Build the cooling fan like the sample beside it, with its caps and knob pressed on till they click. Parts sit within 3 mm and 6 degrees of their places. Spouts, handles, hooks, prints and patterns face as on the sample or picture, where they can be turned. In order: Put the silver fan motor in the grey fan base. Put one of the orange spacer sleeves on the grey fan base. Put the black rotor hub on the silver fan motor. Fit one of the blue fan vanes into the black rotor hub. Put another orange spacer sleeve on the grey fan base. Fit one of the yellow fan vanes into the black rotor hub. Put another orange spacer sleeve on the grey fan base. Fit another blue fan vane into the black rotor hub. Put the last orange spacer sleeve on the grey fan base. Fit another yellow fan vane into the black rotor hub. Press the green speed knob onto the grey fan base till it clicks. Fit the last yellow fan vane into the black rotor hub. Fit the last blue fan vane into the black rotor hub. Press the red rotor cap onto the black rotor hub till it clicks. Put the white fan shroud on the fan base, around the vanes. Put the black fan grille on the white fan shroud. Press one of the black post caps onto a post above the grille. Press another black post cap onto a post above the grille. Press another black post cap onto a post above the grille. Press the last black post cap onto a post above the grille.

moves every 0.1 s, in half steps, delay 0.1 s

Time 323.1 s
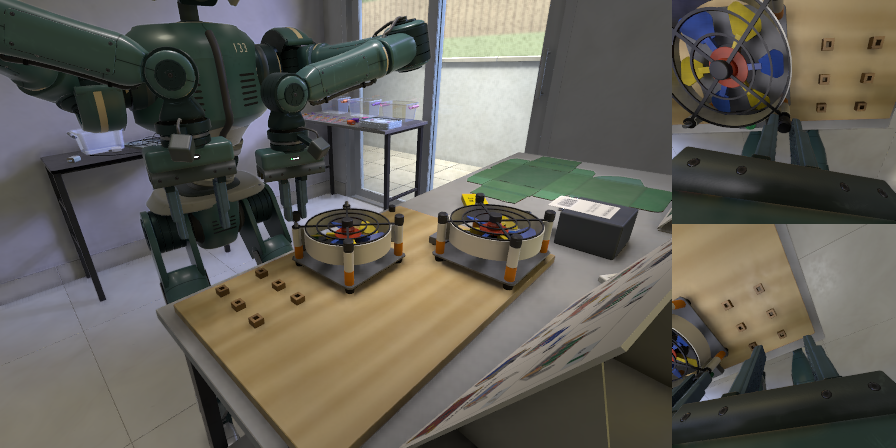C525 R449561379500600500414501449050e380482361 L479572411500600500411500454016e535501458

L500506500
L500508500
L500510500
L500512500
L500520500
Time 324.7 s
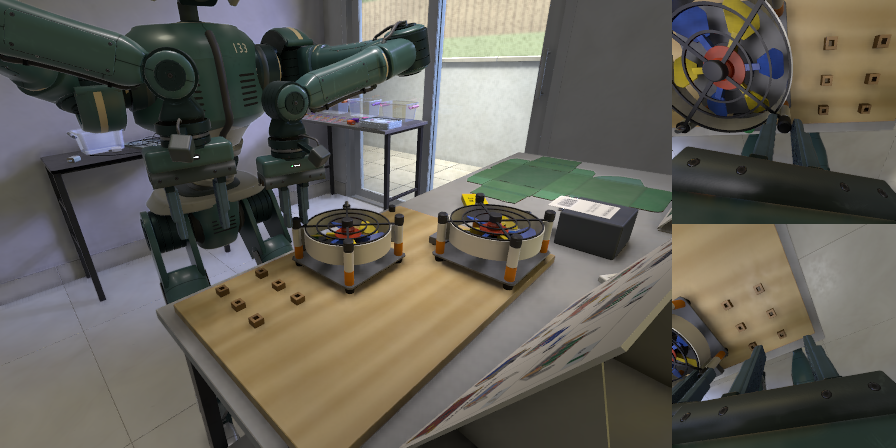C525 R449561379500600501414501449050e380482361 L479575411500600500411500454024e535503457

hold
L500496500
L500482500
L503468503500498500504
L514462517502496499500
L531466537502492499500
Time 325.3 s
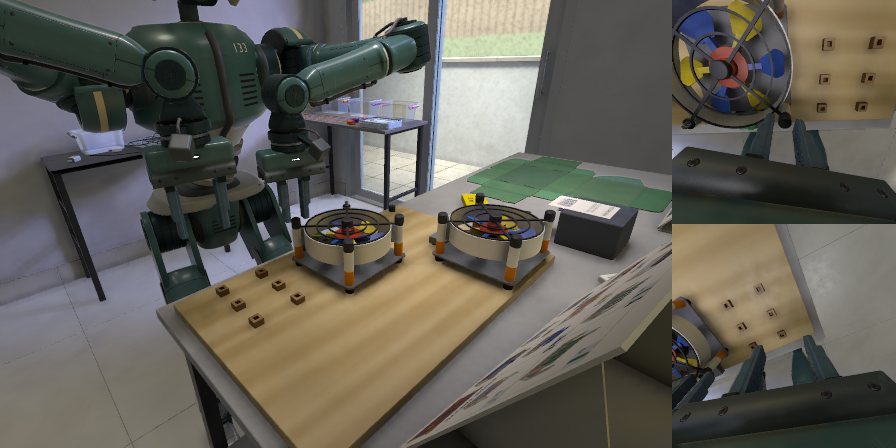C525 R449561379500600500414501449050e380482361 L479572411500600500412500453027e536501458

L556480563500484500500
L577498587500478500500e553494609
L584510599500476500500e551504628
L584518602501476502500e542510643
L587524602503476500500
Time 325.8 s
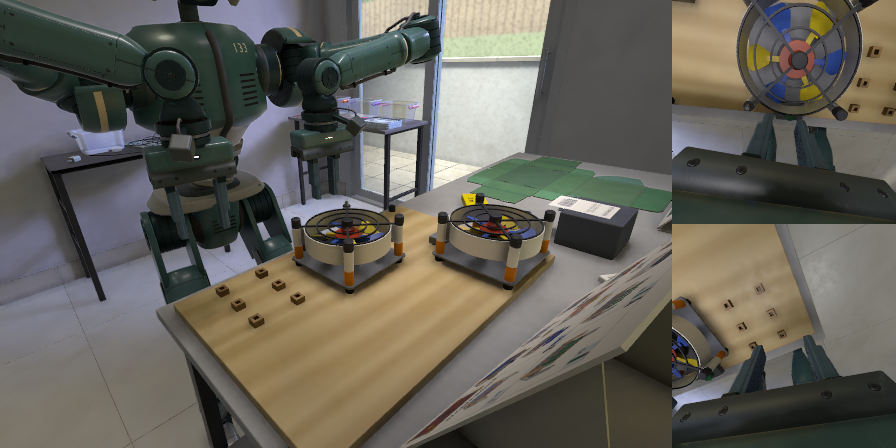C525 R449561379500600501414501449050e380482361 L495568429500600500420500440029e547498481

L587528602502476499500
L585532601502476499500
L584536599502478499500
L581542596502478499500
L578546592500478500500
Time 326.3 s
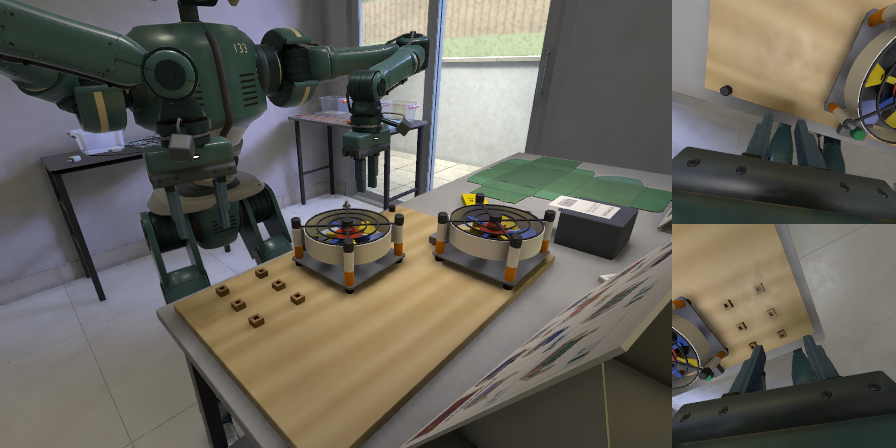C525 R449561379500600501414501449050e380482361 L517575456500600501434500424029e548506522

L565548576500482500500
L549548558502486499500
L529540531502492499500
L513530512
L503516503
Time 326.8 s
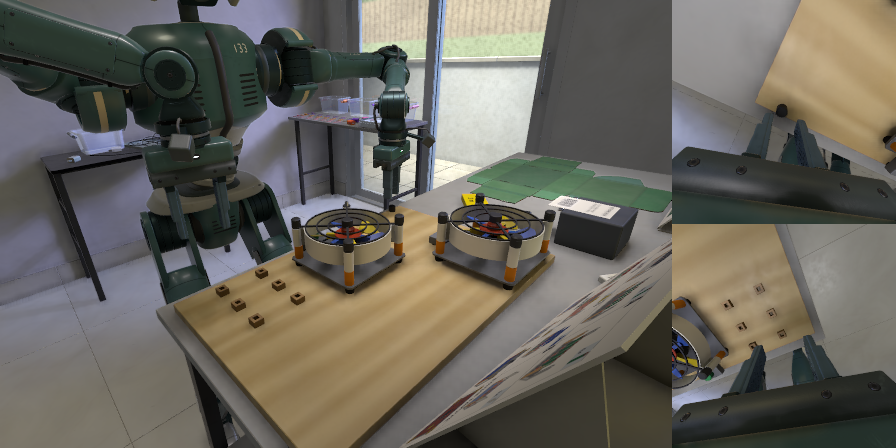C525 R449561379500600501414501449050e380482361 L532587474499600501446500416029e539512545

hold
hold
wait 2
L500500497
hold
hold
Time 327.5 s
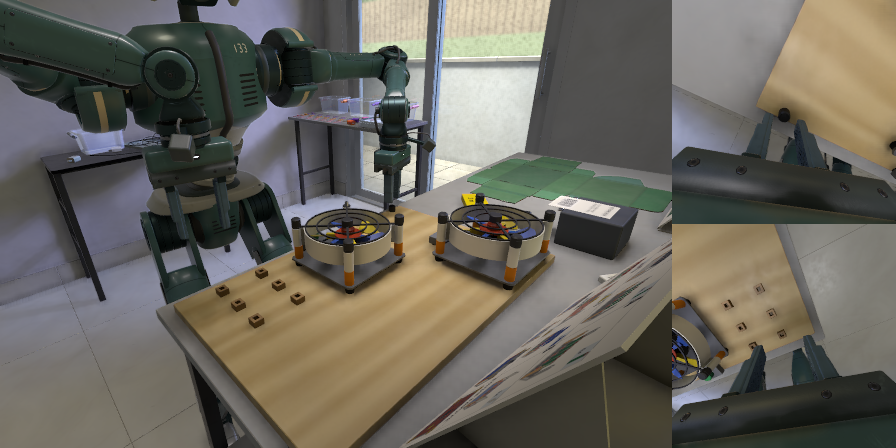C525 R449561379500600500414501449050e380482361 L532589474500600501446501416029e539512545

hold
L500514500
L500530500
L500534500
L500526500
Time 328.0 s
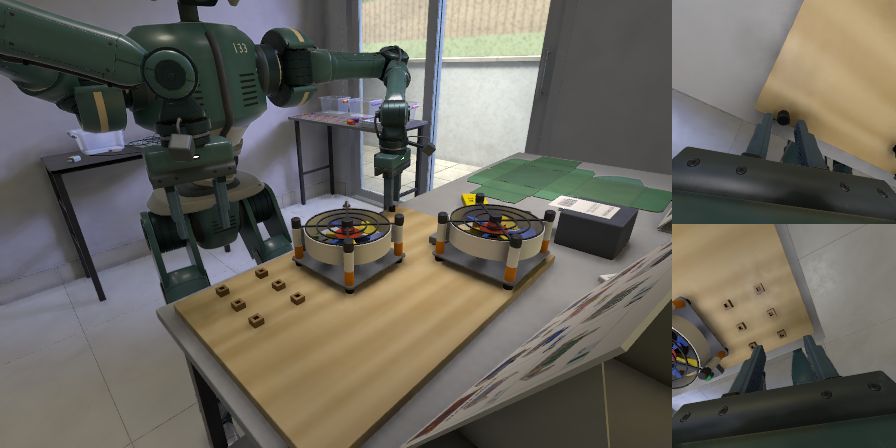C525 R449561379500600500414501449050e380482361 L532592474500600501446501416029e540512544

L500514500
hold
hold
L500500500500500500471
hold
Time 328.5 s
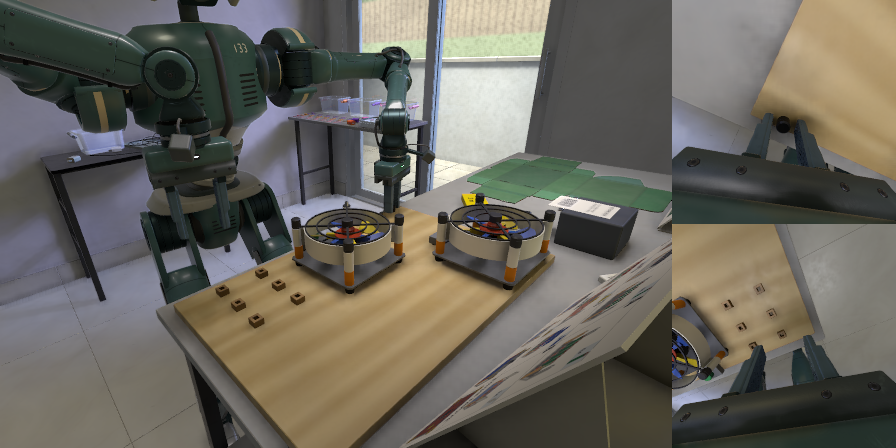C525 R449561379500600500414501449050e380482361 L532596474500600501446501416029e540513542

hold
hold
hold
hold
L496484495
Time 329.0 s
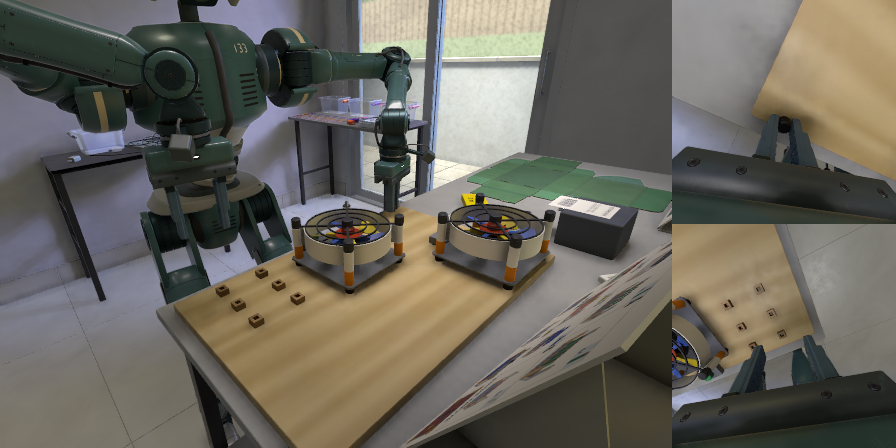C525 R449561379500600500414501449050e380482361 L532596474500600501446501416016e540513542

L490466485
L472448461
Re500500500 L450438435e536478431
L436434415
L431436406
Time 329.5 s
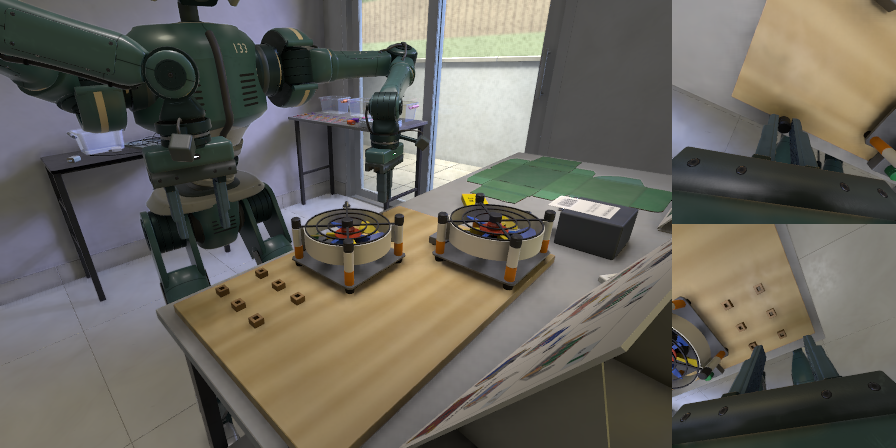C525 R449561379500600500414500449050e380482361 L525584463500600501446501416016e544511535

L427444405
L428452406e515464364
L437464417e504470381
L447476432e494480400
L464492454e493492433
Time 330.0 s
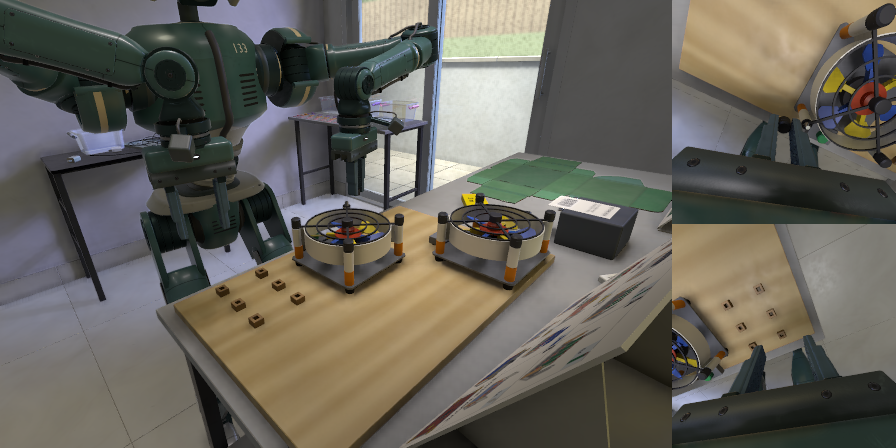C525 R449561379500600500414500449050e380482361 L507571440501600501446501416016e550502501

L480504473e496496464
L492508488
L499506496
hold
hold
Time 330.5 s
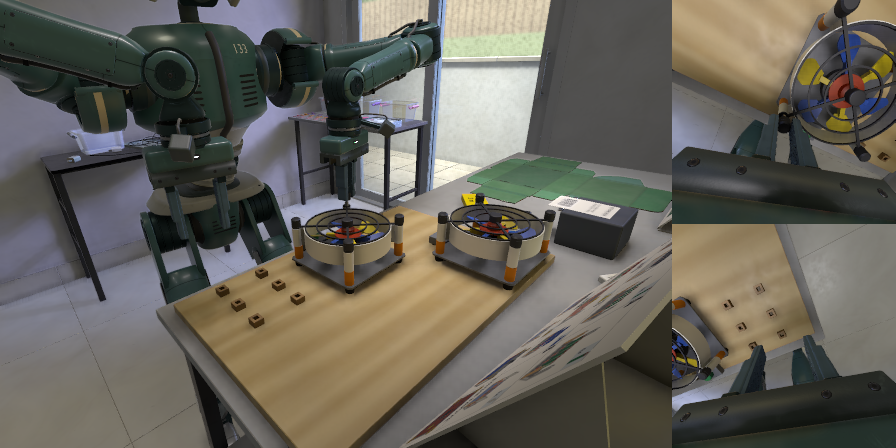C525 R449561379500600500414500449050e380482361 L503572434500600501446501416016e549500491

hold
hold
hold
L500500503
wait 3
L500502500
L500504500
L500508500
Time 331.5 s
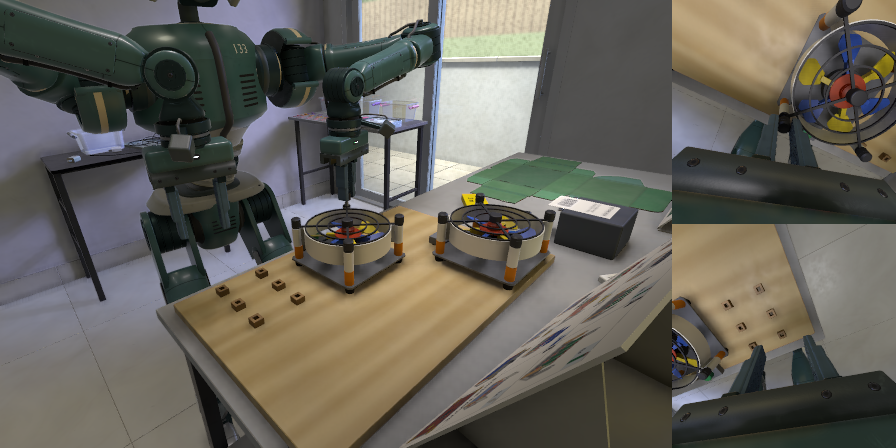C525 R449561379500600500414501449050e380482361 L503572435500600501446501416016e549501491

L500510500
L500510500
L500512500
L500518500
L500522500
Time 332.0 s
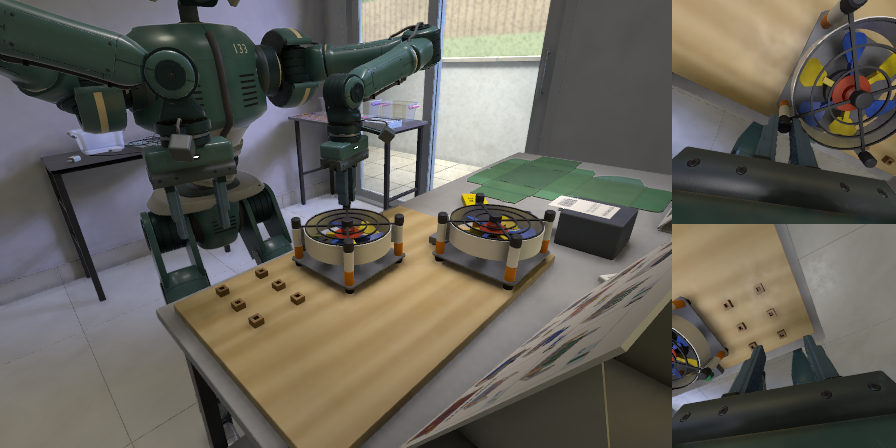C525 R449561379500600500414501449050e380482361 L503575435500600501446501416016e549502491

L501522502
hold
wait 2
L501516502
L501510502
L501506502
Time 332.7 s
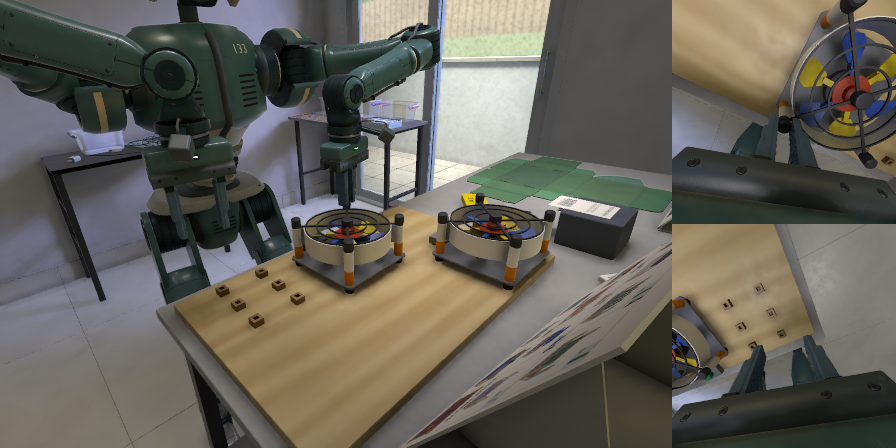C525 R449561379500600500414501449050e380482361 L503575434500600500446501416016e549502491

L501502502501498502510
L501500502
L500500500500500500500
hold
L500496500
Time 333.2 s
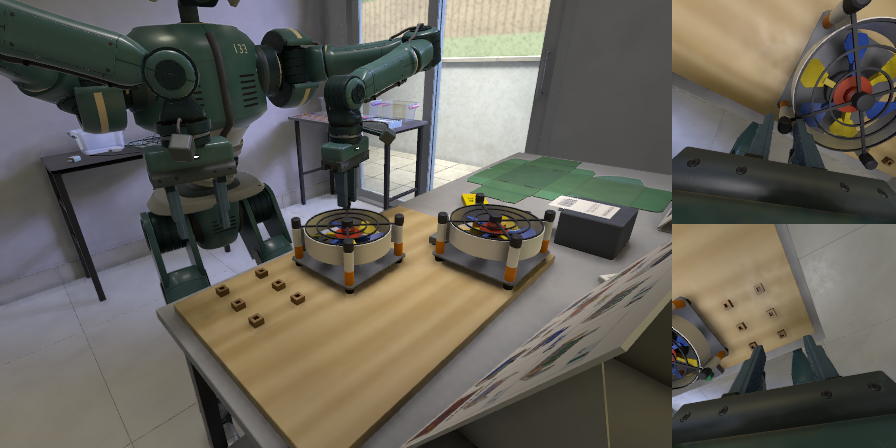C525 R449561379500600500414501449050e380482361 L503575435500600501447501415026e550503491

L500484500
L503468503500500500524
L516454518
L531448537
L553450563
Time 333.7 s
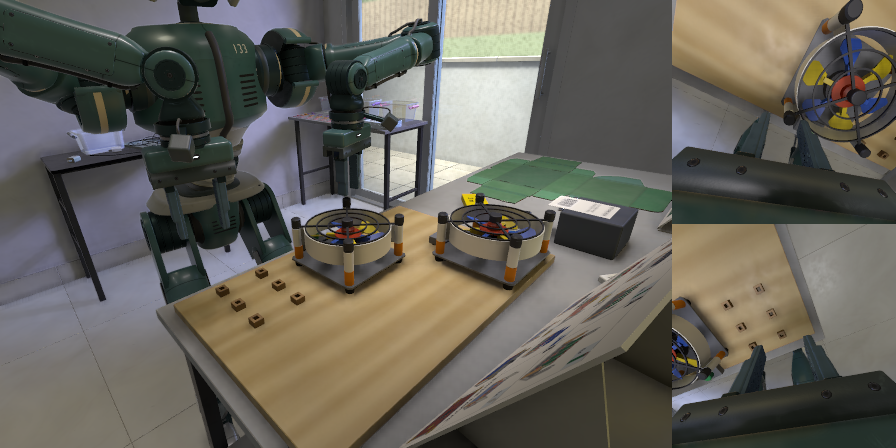C525 R449561379500600501414501449050e380482361 L506567437500600501447501415041e550500494

L564458579
L563474578e488510623
L552490564e484514595
L534506540e488512560
L518516519e494512524
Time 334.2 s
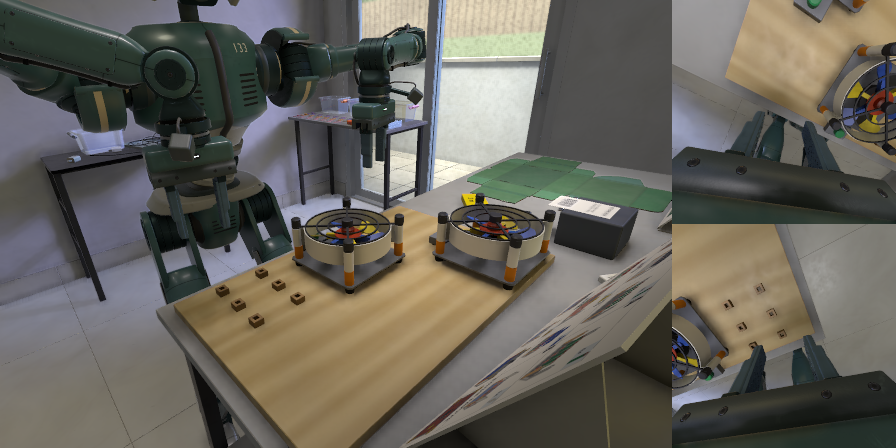C525 R449561379500600501414501449050e380482361 L520560455499600501447500415050e548501523

L507512505
L501504502
hold
hold
hold
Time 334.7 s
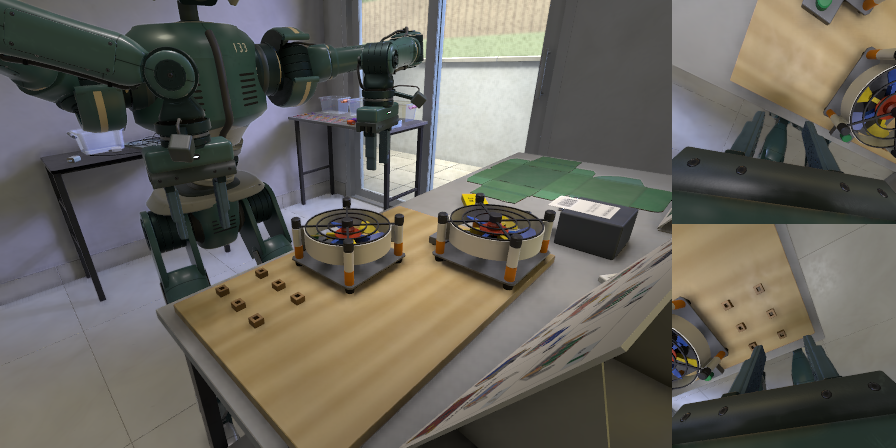C525 R449561379500600500414501449050e380482361 L521562456500600501447501415050e547503526

hold
hold
hold
hold
hold
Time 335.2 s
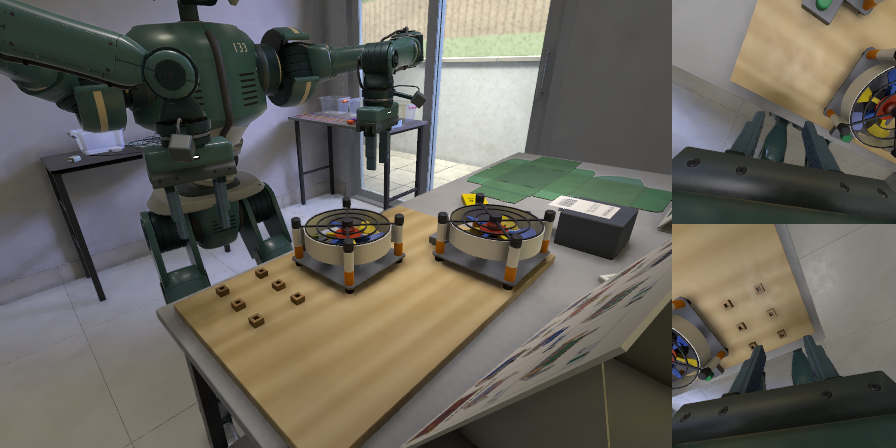C525 R449561379500600500414501449050e380482361 L521562456500600501447501415050e547503526

done
